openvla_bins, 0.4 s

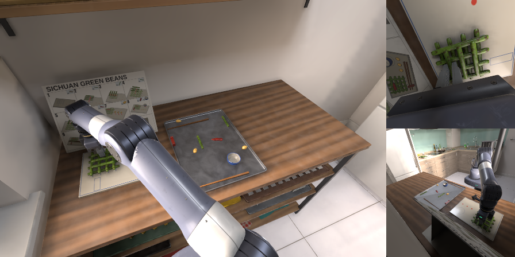R -392 103 797, 1 72 70, 33 66 -68, 10. Base. Camera 674, 0 -72 -70

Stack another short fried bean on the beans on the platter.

129 128 128 128 129 129 58 128 128 128
